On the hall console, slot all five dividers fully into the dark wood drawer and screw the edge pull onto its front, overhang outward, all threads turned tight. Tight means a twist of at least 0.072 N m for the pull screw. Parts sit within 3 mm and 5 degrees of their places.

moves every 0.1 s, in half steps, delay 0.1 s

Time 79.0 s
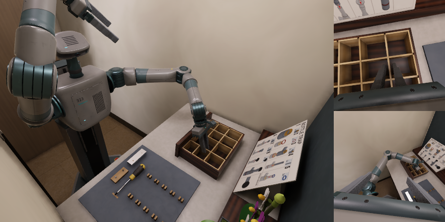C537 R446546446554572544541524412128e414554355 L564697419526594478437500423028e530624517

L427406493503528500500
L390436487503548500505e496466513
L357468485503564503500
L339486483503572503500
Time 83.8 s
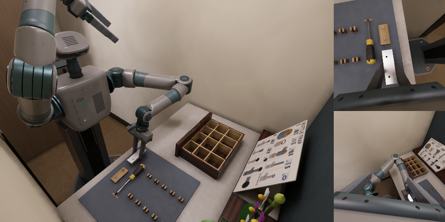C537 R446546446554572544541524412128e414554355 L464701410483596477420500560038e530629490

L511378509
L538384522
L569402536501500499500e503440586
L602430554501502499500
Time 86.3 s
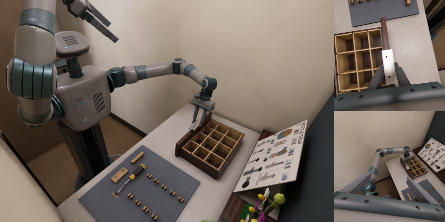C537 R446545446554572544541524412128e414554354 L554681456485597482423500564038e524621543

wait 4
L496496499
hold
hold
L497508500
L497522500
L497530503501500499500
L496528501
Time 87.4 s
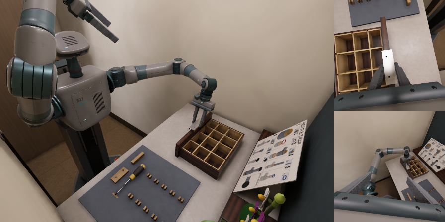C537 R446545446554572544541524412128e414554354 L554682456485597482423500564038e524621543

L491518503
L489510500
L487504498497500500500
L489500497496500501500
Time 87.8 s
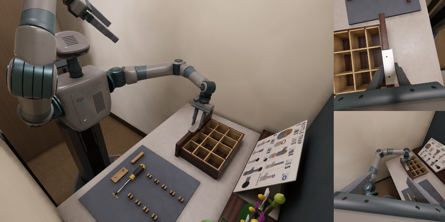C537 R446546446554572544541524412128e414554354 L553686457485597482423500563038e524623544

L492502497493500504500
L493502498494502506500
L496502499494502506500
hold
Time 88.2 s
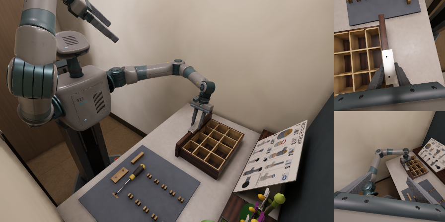C537 R446546446554572544541524412128e414554354 L553687457484596479423500563038e523624545

L497500500
hold
hold
L497500500500500500516
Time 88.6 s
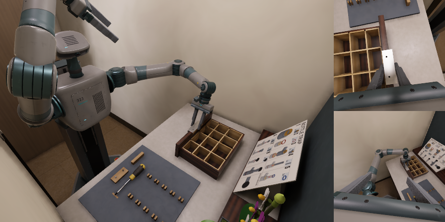C537 R446545446554572544541524412128e414554354 L553687457482596478423500564038e523624546

hold
hold
hold
L497494500
L496482499
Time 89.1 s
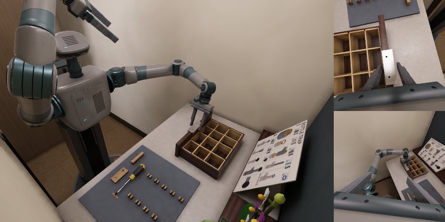C537 R446546446554572544541524412128e414554354 L552688457482596478423500564054e523625546

L493468496500498500495
L472450483501492499500
L445442464504486499489e503470489
L413452442507476496500
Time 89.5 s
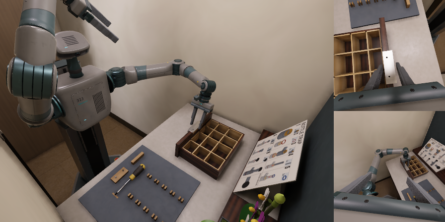C537 R446546446554572544541524412128e414554354 L552684456482596478422500563049e523623546

L389472426510468496490
L374492416510462496500
L368500413509460497494
L367504412509460497500e522476420
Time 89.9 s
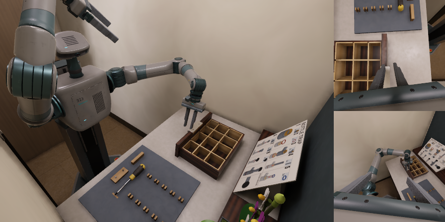C537 R446545446554572544541524412128e414554354 L536679445488597480413499550029e525619541

L366504413509460497500
L364506412510460496500
L366506413510460496500
L364510415509460497500
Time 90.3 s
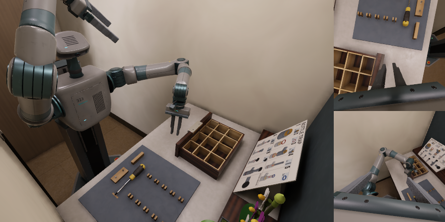C537 R446546446554572544541524412128e414554355 L515679431494598483404499529023e528615526

L364510415508460500500e504472343
L364512415508460500500e495476334
L364512415510460502500e484478326
L364516415510460502500e473486323
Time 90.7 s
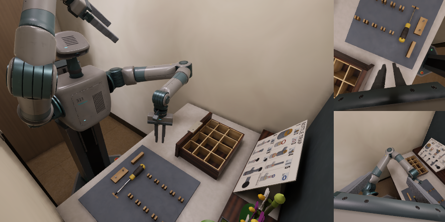C537 R446546446554572544541524412128e414554355 L494681417499599488400500507023e530610502

L364518415510458502500e459490320
L364518415510458502500e449492327
L364518415510460502500
L368524419510460502500
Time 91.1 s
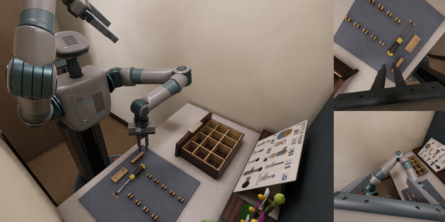C537 R446546446554572544541524412128e414554355 L472684403500600494401499484023e524607472

L378532426508462500500
L405552442506470500500
L434566461
L465568481
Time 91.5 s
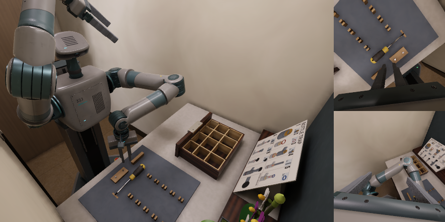C537 R445545445554572544541524412128e414554355 L453690390501600500407501464023e513609447

L485556493499498501500
L494534500
hold
L499504501
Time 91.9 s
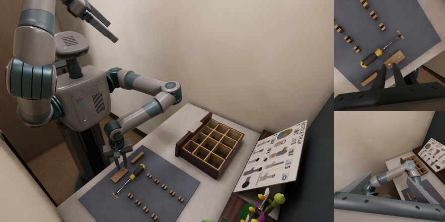C537 R446545446554572544541524412128e414554355 L449699387501600500408501461023e510616442

hold
hold
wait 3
L501500504
hold
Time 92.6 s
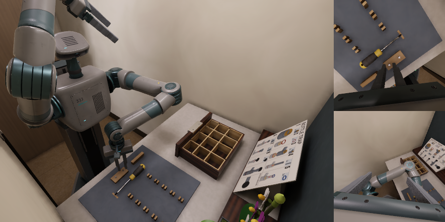C537 R446545446554572544541524412128e414554355 L449700387500600500408500461023e510616442

hold
hold
hold
L497508503
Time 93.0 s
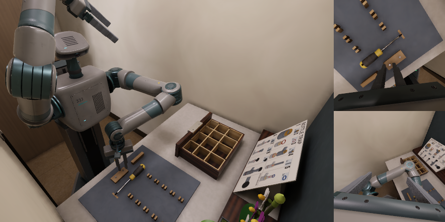C537 R446545446554572544541524412128e414554355 L449700387500600500408500461023e511616442

L497518503
L499528504
L500530503
L500522503
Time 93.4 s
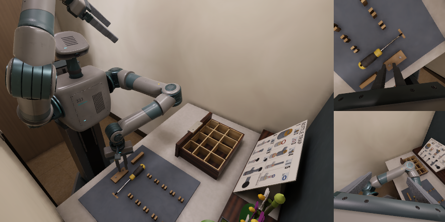C537 R446545446554572544541524412128e414554355 L449703388500600500408500461023e511618442

L499512501500500500476
hold
hold
hold
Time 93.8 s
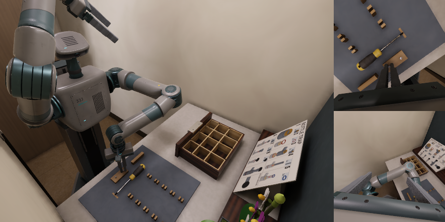C537 R446545446554572544541524412128e414554355 L449706388500600500408500461008e511620442

L499496501
L499486501
L499470501
L499446501
L503426506500496500500e504450513
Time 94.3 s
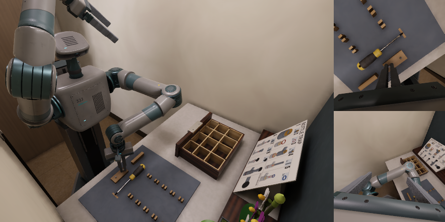C537 R446545446554572544541524412128e414554355 L449704388500600500408500461008e511619442

L522416517500484500500e515442533
L546412533500468500500e529438558
L577418553500448500500e548442595
L604422569500432500500
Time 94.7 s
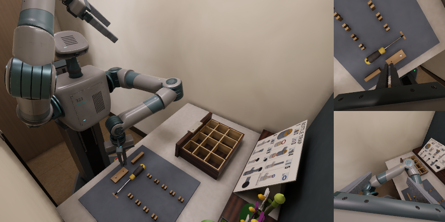C537 R445545445554572544541524412128e414554355 L452692389501600500411500455008e512610446

L618426581501422501500
L623426584501418501500
L625432585501416499500
L627444585501414499500
